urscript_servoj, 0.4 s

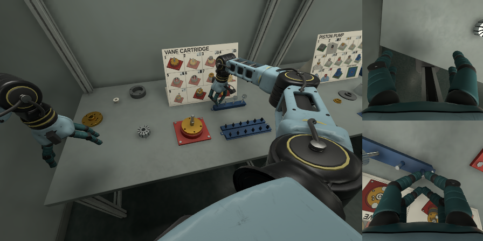R joints 71 68 -81 60 -92 79 82, 487 -551 51, 0 0 -100, 0 100 0, 2, tips 19 -8 131, 19 10 131, -19 4 130, -19 -7 130. L joints 96 30 -92 91 -85 91 -29, 496 96 176, 0 0 -100, 0 -100 0, 112, tips 19 66 131, 19 -66 131, -19 -66 131, -19 66 131. Torso joints 680. Base. Camera 117 -47 577, 53 -38 -76, -58 -81 0
servoj([1.2459, 1.1894, -1.4193, 1.0549, -1.6006, 1.3791, 1.4292]) # right
rq_move(249) # right
set_thumb([0.019, -0.008, 0.131]) # right
set_index([0.019, 0.010, 0.131]) # right
set_middle([-0.019, 0.004, 0.130]) # right
set_ring([-0.019, -0.007, 0.130]) # right
servoj([1.6712, 0.5242, -1.6094, 1.5885, -1.4850, 1.5810, -0.5078]) # left
rq_move(0) # left
set_thumb([0.019, 0.066, 0.131]) # left
set_index([0.019, -0.066, 0.131]) # left
set_middle([-0.019, -0.066, 0.131]) # left
set_ring([-0.019, 0.066, 0.131]) # left
set_torso([0.680])
set_base([0.000, 0.000, 0.0000])

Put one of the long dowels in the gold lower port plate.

servoj([1.2711, 1.2046, -1.4111, 1.0786, -1.6076, 1.4124, 1.4382]) # right
rq_move(255) # right
set_thumb([0.019, 0.002, 0.126]) # right
set_index([0.019, -0.007, 0.123]) # right
set_middle([-0.019, -0.010, 0.123]) # right
set_ring([-0.019, 0.007, 0.123]) # right
servoj([1.6713, 0.5250, -1.6094, 1.5897, -1.4851, 1.5808, -0.5074]) # left
